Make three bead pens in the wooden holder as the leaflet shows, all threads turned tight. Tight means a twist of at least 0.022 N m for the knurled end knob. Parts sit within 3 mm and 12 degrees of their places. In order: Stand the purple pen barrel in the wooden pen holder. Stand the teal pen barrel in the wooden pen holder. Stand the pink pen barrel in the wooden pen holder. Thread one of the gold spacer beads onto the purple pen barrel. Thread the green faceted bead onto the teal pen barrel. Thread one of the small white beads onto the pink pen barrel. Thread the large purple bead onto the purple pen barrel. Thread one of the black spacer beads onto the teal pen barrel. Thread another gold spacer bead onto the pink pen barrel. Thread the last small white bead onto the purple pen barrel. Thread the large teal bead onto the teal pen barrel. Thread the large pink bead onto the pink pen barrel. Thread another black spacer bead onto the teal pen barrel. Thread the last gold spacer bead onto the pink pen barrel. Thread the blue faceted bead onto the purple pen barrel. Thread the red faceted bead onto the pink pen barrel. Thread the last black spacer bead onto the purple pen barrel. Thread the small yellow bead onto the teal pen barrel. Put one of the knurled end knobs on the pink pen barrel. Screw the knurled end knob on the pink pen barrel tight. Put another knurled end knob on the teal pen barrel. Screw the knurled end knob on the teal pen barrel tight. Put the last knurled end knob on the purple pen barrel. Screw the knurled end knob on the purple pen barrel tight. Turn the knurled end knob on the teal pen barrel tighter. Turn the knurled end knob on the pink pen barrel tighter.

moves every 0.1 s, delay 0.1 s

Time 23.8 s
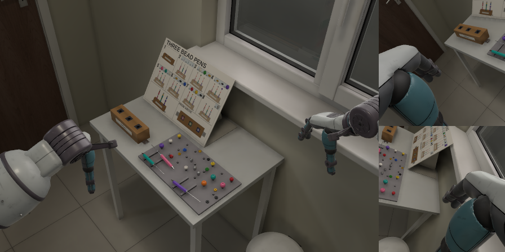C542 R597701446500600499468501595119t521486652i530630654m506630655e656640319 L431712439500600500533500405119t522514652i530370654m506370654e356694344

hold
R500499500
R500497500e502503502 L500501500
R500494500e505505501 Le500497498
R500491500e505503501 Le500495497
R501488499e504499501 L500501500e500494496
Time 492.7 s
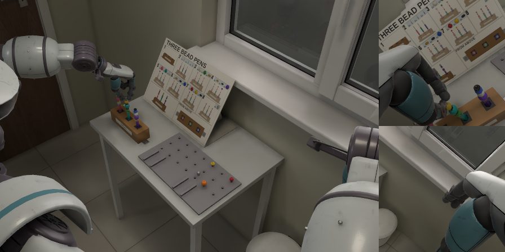C542 R591664379499600499564501577119t521486652i530630654m506630655e523628259 L442734556503600503420504440000t514454653i531432655m509445588e307670515

Li499512496
Lt497500500i502500500
Lt496503500i505497500
Lt497504500i504496500
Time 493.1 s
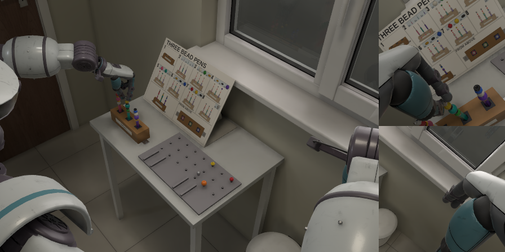C542 R591664379499600499564501577119t521486652i530630654m506630655e523628259 L442734556503600503420504440000t511450653i533436655m509445588e307670515

Lt501506500i500494500
Lt507508500i493492500
L500500500t512508500i489493500
Lt512505500i490496500
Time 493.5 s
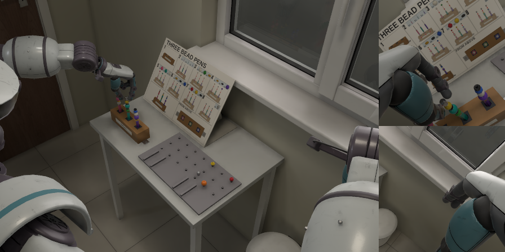C542 R591664379499600499564501577119t521486652i530630654m506630655e523628259 L442734556503600503420504440001t513458653i532428655m509445588e307670515

Lt508499500i494502500
Lt504491499i499509499
Lt502486497i501513497
Lt499488497i502513497
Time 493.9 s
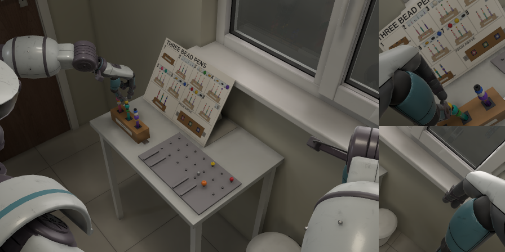C542 R591664379499600499564501577119t521486652i530630654m506630655e523628259 L442734556503600503420504440000t522458653i525429655m509445588e307670515

Lt498489497
Lt498489497
Lt499488497i503512496
Lt499487497i504512496
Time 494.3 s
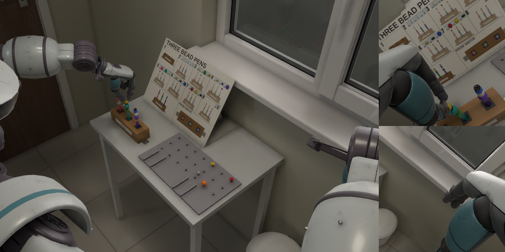C542 R591664379499600499564501577119t521486652i530630654m506630655e523628259 L442734556503600503420504440000t519457653i525430656m509445588e307670515

Lt499486497i504512496
Lt500485497i503512496
Lt501486498i501512497
Li500512497
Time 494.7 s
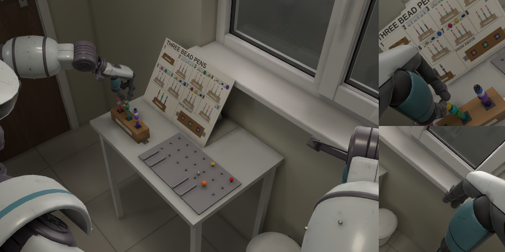C542 R591664379499600499564501577119t521486652i530630654m506630655e523628259 L442734556503600503420504440000t514454653i531432655m509445588e307670515

Lt497498500i502502500
Lt496501500i505499500
Lt495502500i505497500
Lt499504500i502495500
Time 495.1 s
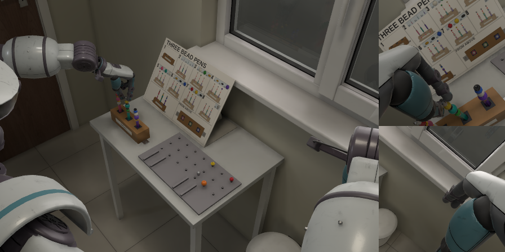C542 R591664379499600499564501577119t521486652i530630654m506630655e523628259 L442734556503600503420504440000t509452653i535435656m509445588e307670515

Lt505507500i496493500
L500500500t511508500i490492500
Lt512507500i488494500
Lt509501500i492499500
